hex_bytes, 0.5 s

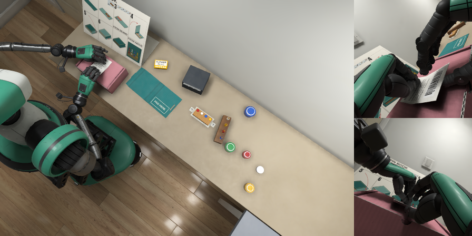R -442 1058 499, 27 48 84, 29 -87 40, 20, tips 15 28 124, 21 63 125, 4 62 125, -13 63 121, -27 65 109. L -397 1075 561, 62 78 -1, -78 62 2, 0, tips 14 -51 120, 22 -48 125, 4 -50 126, -13 -47 121, -27 -85 109. Base. Camera 1162, 0 97 23, 100 0 0

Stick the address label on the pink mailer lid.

8447585AB800800800D3E8008168038008008008008008008008008008008008007F581583071F913729FFF7E482F7FB8217D680D7F57EF80A800800800800800800800800800
